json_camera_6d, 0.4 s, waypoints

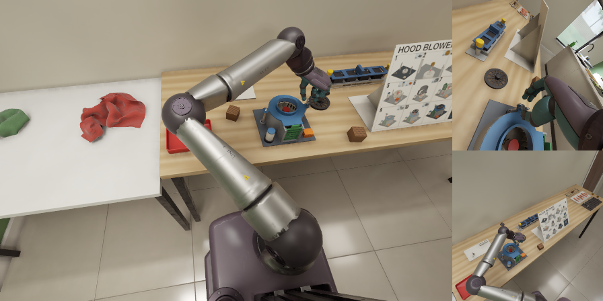R 297 -190 727, 5 53 85, 100 3 -8, 22, tips 12 28 124, 23 64 125, 6 67 125, -10 41 60, -22 40 55. Base. Camera 646, 0 -52 -86
{"arm": {"position": [0.297, -0.190, 0.727], "rotation": [0.073, -0.850, 0.522, 0.996, 0.034, -0.084], "gripper": 0.022, "thumb": [0.012, 0.028, 0.124], "index": [0.023, 0.064, 0.125], "middle": [0.006, 0.067, 0.125], "ring": [-0.010, 0.041, 0.060], "little": [-0.022, 0.040, 0.055]}, "base": [0.000, 0.000, 0.000]}

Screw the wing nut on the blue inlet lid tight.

{"arm": {"position": [0.294, -0.189, 0.725], "rotation": [-0.692, -0.614, 0.378, 0.720, -0.622, 0.308], "gripper": 0.023, "thumb": [0.014, 0.028, 0.124], "index": [0.024, 0.065, 0.126], "middle": [0.006, 0.066, 0.125], "ring": [-0.010, 0.040, 0.066], "little": [-0.021, 0.039, 0.060]}, "base": [0.000, 0.000, 0.000]}
